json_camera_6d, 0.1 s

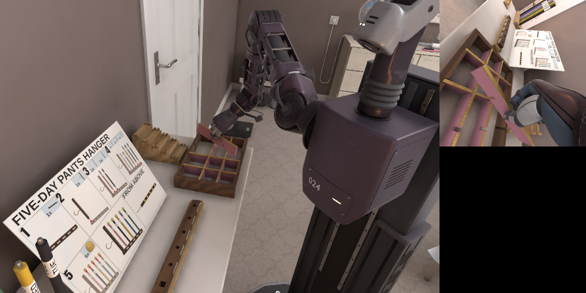R -7 -38 1136, -38 57 73, -66 38 -65, 0, tips 13 33 104, 18 47 104, 4 46 102, -8 33 56, -18 33 50. Base. Camera 1467, 6 -84 -54
{"arm": {"position": [-0.007, -0.038, 1.136], "rotation": [0.648, 0.726, -0.229, -0.659, 0.384, -0.646], "gripper": 0.000, "thumb": [0.013, 0.033, 0.104], "index": [0.018, 0.047, 0.104], "middle": [0.004, 0.046, 0.102], "ring": [-0.008, 0.033, 0.056], "little": [-0.018, 0.033, 0.050]}, "base": [0.000, 0.000, 0.000]}

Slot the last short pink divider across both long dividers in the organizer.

{"arm": {"position": [0.002, -0.039, 1.157], "rotation": [0.825, 0.561, -0.067, -0.426, 0.540, -0.726], "gripper": 0.000, "thumb": [0.014, 0.045, 0.100], "index": [0.017, 0.041, 0.102], "middle": [0.004, 0.041, 0.099], "ring": [-0.008, 0.033, 0.056], "little": [-0.018, 0.033, 0.049]}, "base": [0.000, 0.000, 0.000]}
